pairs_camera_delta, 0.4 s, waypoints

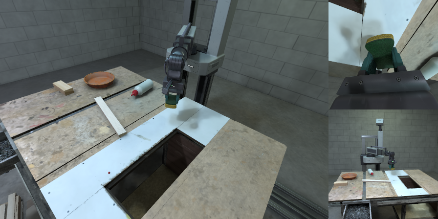R 40 -51 807, -5 80 60, -98 -17 14, 39. Camera 552, 6 -80 -60

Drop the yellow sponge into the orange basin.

position x=-88 y=-42 z=+47 rotation rx=+0.8 ry=-7.6 rz=-5.4 grip=-1
